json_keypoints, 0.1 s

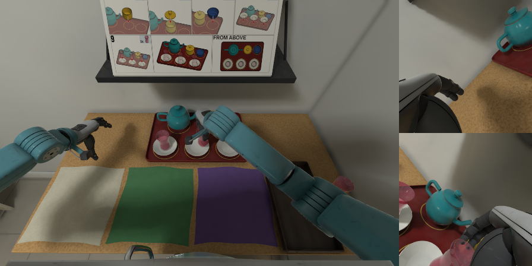R 524 -10 114, 12 2 -99, 96 23 12, 42, tips 15 16 124, 21 72 126, 4 73 125. L 493 358 93, 17 -1 -99, -98 9 -17, 96, tips 16 18 119, 21 -111 121, 4 -112 122. Base. Head 0 52. Camera 124 0 615, 61 0 -79, 0 -100 0
{"right": {"points": [509.6, -13.1, 232.9, 494.2, -17.3, 110.1, 553.8, -2.8, 117.6], "thumb": [14.7, 15.8, 124.1], "index": [20.8, 72.1, 125.5], "middle": [4.3, 73.1, 125.1]}, "left": {"points": [472.6, 359.2, 211.3, 436.3, 362.8, 83.1, 550.1, 352.6, 103.1], "thumb": [15.5, 18.2, 119.3], "index": [21.4, -111.4, 121.2], "middle": [3.8, -112.2, 122.4]}, "base": [0.0, 0.0, 0.000], "head": [0.001, 0.909]}

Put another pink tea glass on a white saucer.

{"right": {"points": [510.5, 4.8, 226.8, 502.2, 2.0, 104.8, 547.4, 13.8, 110.5], "thumb": [15.1, 26.9, 122.5], "index": [20.4, 64.8, 124.3], "middle": [4.5, 69.1, 124.1]}, "left": {"points": [472.5, 359.3, 211.0, 436.2, 362.8, 82.8, 550.0, 352.5, 102.8], "thumb": [15.6, 18.2, 119.3], "index": [21.3, -111.2, 121.3], "middle": [3.8, -112.2, 122.3]}, "base": [-0.1, 0.0, 0.000]}
